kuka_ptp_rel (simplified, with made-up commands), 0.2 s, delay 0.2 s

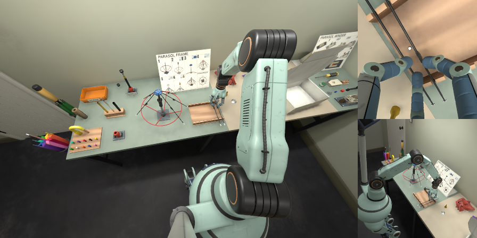R joints 15 48 90 -2 45 -44, 467 -149 62, -19 -1 -98, 85 50 -17, 18, tips 0 -17 147, 15 8 146, -15 9 146. Torso joints 283. Base. Camera 35 199 774, 45 -8 -89, -18 -98 0

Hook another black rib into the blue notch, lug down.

PTP_REL {A1 -0.04, A2 1.19, A3 0.44, A4 0.00, A5 -1.85, A6 0.10}
